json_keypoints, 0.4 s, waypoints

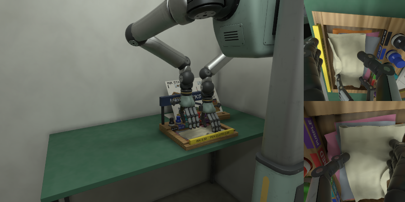R 391 -83 36, -7 0 -100, -100 -1 7, 78, tips 0 -18 145, 23 73 145, 0 78 144, -23 77 145. L 367 89 110, 1 0 -100, 100 -1 1, 73, tips 0 15 146, 23 -76 146, 0 -76 146, -23 -76 146. Base. Camera -445 653 490, 88 -40 -26, -42 -91 -3
{"right": {"points": [399.1, -83.4, 155.9, 439.8, -82.7, 32.9, 342.2, -83.4, 39.5], "thumb": [0.0, -18.0, 144.7], "index": [23.0, 73.2, 145.0], "middle": [0.0, 77.5, 144.1], "ring": [-23.0, 76.6, 144.6]}, "left": {"points": [365.7, 89.0, 229.7, 413.4, 88.8, 110.2, 320.4, 89.7, 109.2], "thumb": [0.0, 14.9, 145.5], "index": [23.0, -76.2, 146.0], "middle": [0.0, -75.8, 145.7], "ring": [-23.0, -75.6, 145.7]}, "base": [0.0, 0.0, 0.000]}

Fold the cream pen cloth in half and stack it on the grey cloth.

{"right": {"points": [398.7, -83.9, 154.2, 441.7, -83.2, 30.8, 338.3, -83.9, 38.3], "thumb": [0.0, -18.6, 145.3], "index": [23.0, 76.6, 144.1], "middle": [0.0, 82.1, 142.4], "ring": [-23.0, 83.8, 141.7]}, "left": {"points": [365.8, 88.8, 229.7, 413.7, 88.6, 110.1, 320.3, 89.5, 109.2], "thumb": [0.0, 15.5, 145.8], "index": [23.0, -75.7, 145.9], "middle": [0.0, -75.8, 145.6], "ring": [-23.0, -75.7, 145.6]}, "base": [0.0, 0.1, 0.000]}
